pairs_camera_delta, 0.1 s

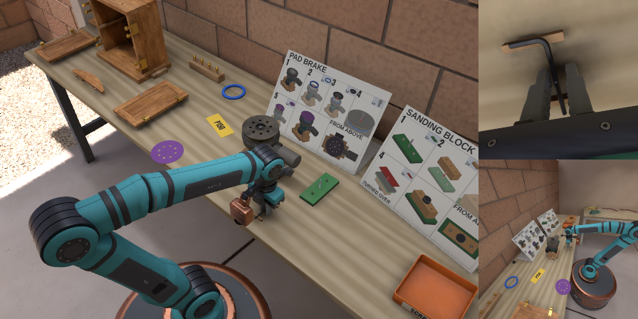R 86 160 1335, 5 68 73, 71 49 -51, 18. Base. Camera 1084, -5 -70 -71

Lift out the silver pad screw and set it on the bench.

position x=-1 y=-9 z=-9 rotation rx=-0.1 ry=-0.4 rz=-0.3 | base forward=+0 left=+0 turn_left=+0.0
